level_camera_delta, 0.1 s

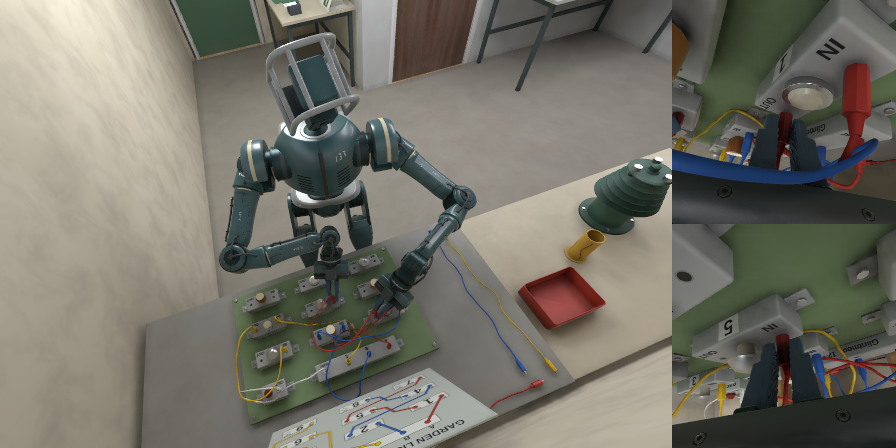R -90 941 393, -1 75 -66, 100 0 -2, 12. L 53 941 336, -52 75 -40, 63 1 -78, 12. Base. Camera 1005, -7 80 59, 100 9 0

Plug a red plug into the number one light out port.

R500511502504499501488 L502512501503500499488 B500500500
